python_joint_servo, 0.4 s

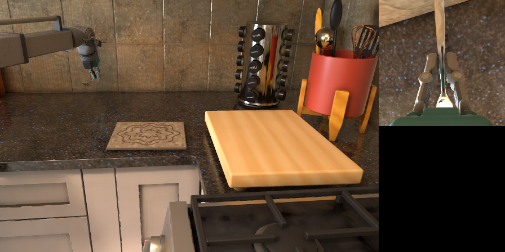R joints -69 209 203 5 -62 -10, 395 921 1008, 10 47 -88, 98 -22 -1, 8. Torso joints 680. Camera 636 -370 1309, 11 92 -38, 99 -11 2
arm.servo_j([-1.196, 0.209, 0.203, 0.093, -1.083, -0.178])
arm.gripper.move(0.008)
torso.move(0.680)

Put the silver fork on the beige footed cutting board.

arm.servo_j([-1.197, 0.211, 0.204, 0.089, -1.100, -0.176])
arm.gripper.move(0.000)
torso.move(0.702)
